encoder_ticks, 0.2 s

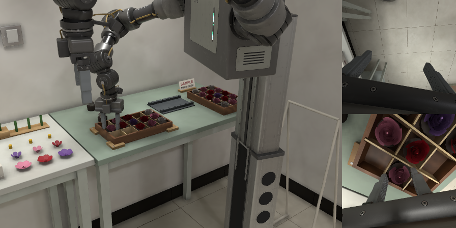R joints 64 47 -103 105 -63 -25 82, 398 -321 51, -1 0 -100, -88 47 1, 48. L joints 129 30 -128 93 -72 32 146, 555 303 453, 0 0 -100, 0 100 0, 110. Torso joints 935. Base. Camera 627 1109 738, -30 -86 -40, -95 33 1
2775,2583,877,3242,1335,1767,2982,48,3519,2390,588,3105,1226,2417,3715,110,935,0,0,2048

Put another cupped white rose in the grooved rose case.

2793,2593,882,3271,1310,1772,3006,48,3519,2391,588,3106,1226,2416,3715,110,935,0,0,2048
